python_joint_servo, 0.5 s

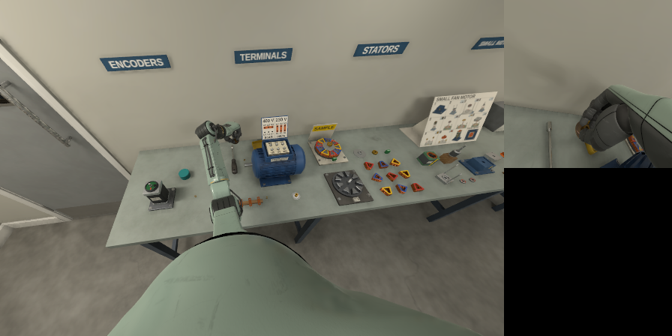R joints -6 37 75 -40 -77 40, 820 -49 129, 14 -25 -96, 76 -60 26, 4, tips 20 45 148, 31 68 150, 8 69 149, -14 51 67. Torso joints 610. Base. Camera 104 -14 783, 60 -12 -79, -19 -98 0
arm.servo_j([-0.112, 0.651, 1.309, -0.690, -1.339, 0.699])
arm.gripper.move(0.004)
arm.move_thumb(0.020, 0.045, 0.148)
arm.move_index(0.031, 0.068, 0.150)
arm.move_middle(0.008, 0.069, 0.149)
arm.move_ring(-0.014, 0.051, 0.067)
torso.move(0.610)
base.move(0.000, 0.000, 0.000)

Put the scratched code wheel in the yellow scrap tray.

arm.servo_j([-0.067, 0.844, 0.857, -0.878, -1.295, 0.798])
arm.gripper.move(0.000)
arm.move_thumb(0.020, 0.061, 0.143)
arm.move_index(0.029, 0.059, 0.147)
arm.move_middle(0.007, 0.060, 0.145)
